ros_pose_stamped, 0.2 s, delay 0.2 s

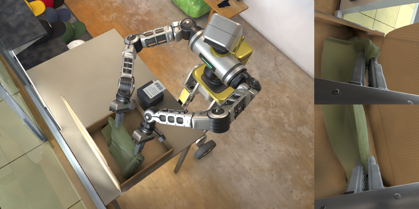R 610 -38 185, 52 44 -73, 81 1 59, 7. L 611 134 185, 56 29 -78, 81 0 58, 7. Base. Camera 825 475 1403, -32 -36 -88, -81 59 5
right_pose: {position: {x: 0.6095, y: -0.0379, z: 0.1852}, orientation: {x: 0.604, y: 0.707, z: 0.362, w: 0.061}}
right_gripper: {position: 0.0070}
left_pose: {position: {x: 0.6112, y: 0.1336, z: 0.1846}, orientation: {x: 0.634, y: 0.698, z: 0.312, w: 0.118}}
left_gripper: {position: 0.0069}
base: {forward: 0.0000, left: 0.0000, turn_left: 0.000}

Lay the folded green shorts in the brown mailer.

right_pose: {position: {x: 0.5731, y: -0.0381, z: 0.1753}, orientation: {x: 0.604, y: 0.707, z: 0.362, w: 0.061}}
right_gripper: {position: 0.0077}
left_pose: {position: {x: 0.5744, y: 0.1341, z: 0.1748}, orientation: {x: 0.634, y: 0.698, z: 0.313, w: 0.117}}
left_gripper: {position: 0.0049}
